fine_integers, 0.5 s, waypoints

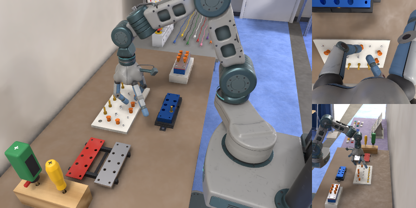R 500 -92 95, -1 0 -100, 66 75 -1, 23, tips 0 -21 157, 124 0 138, 0 21 157, -124 0 138. Base. Camera 164 562 654, 26 -73 -63, -94 -33 -1
49987,-9241,9491,-10957,-29307,86,2268,0,-2074,15739,12393,0,13823,0,2094,15738,-12395,0,13821,0,0,0

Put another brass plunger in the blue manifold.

59891,-6370,7548,-10912,-29429,78,2278,0,-2129,15744,12423,0,13789,0,2086,15742,-12318,0,13876,38,0,2
